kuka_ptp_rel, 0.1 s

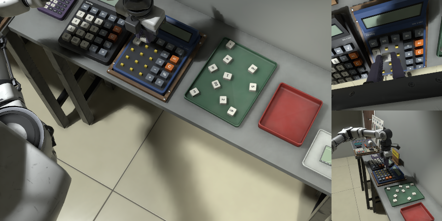R joints -64 93 80 118 82 97 120, 664 34 85, -1 -1 -100, 9 -100 1, 19. Torso joints 553. Camera 162 -487 1278, 28 28 -92, 59 -81 -6

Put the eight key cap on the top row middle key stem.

PTP_REL {A1 0.23, A2 -0.39, A3 1.15, A4 0.21, A5 1.28, A6 -0.51, A7 0.29}
GRIP(0.0)
